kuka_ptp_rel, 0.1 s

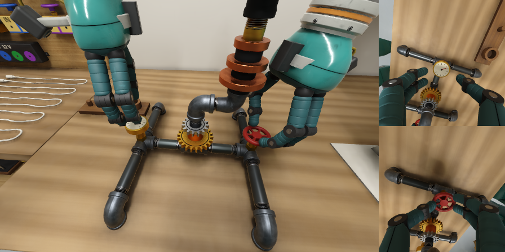R joints 67 74 -74 129 -99 66 70, 326 -196 90, 0 19 -98, -100 1 0, 31, tips 0 -19 142, 12 29 146, -12 29 146. L joints 104 35 -98 98 99 -66 -107, 409 17 128, -1 0 -100, 99 -12 -1, 54, tips 0 36 145, 12 -35 147, -12 -35 147. Torso joints 488. Base. Head -16 44. Camera 186 -23 270, 69 -20 -69, -28 -96 0

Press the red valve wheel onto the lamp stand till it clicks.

R: PTP_REL {A1 -0.29, A2 -0.22, A3 -0.14, A4 -0.25, A5 -0.41, A6 -0.19, A7 -0.04}
R: GRIP(16.1)
R: SET_thumb({thumb_x 0.0, thumb_y -2.0, thumb_z 0.9})
R: SET_index({index_x 0.0, index_y 2.1, index_z 1.0})
R: SET_middle({middle_x 0.0, middle_y 2.1, middle_z 0.9})
L: GRIP(54.3)
